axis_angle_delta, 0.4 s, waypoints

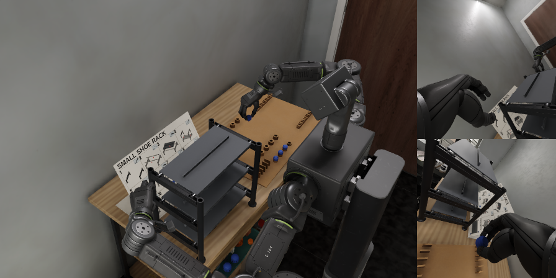R 475 -237 288, -1 1 -100, 52 85 1, 16, tips 13 25 104, 20 55 105, 5 53 105, -9 36 47, -18 35 42. L 409 414 442, 30 -61 -73, -61 47 -64, 31, tips 8 -18 104, 18 -61 105, 4 -62 105, -8 -34 56, -18 -33 50. Base. Camera -205 983 1407, 44 -60 -67, -81 -59 0

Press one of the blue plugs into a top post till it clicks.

right position: 3.5 8.9 7.0; rotation: 0.32 -0.45 0.83 0.9; gripper: 0.1; thumb: 0.2 1.5 -0.4; index: -0.2 -0.9 -0.4; middle: 0.0 -0.5 -0.2; ring: 0.0 0.0 0.0; little: 0.1 -0.1 0.1
left position: 0.0 0.0 0.0; gripper: 3.1; thumb: 0.0 0.0 0.0; index: 0.0 -0.1 0.0; middle: 0.0 0.0 0.0; ring: 0.0 0.0 -0.1; little: 0.0 0.0 0.0
base: 0.0 0.0 0.0
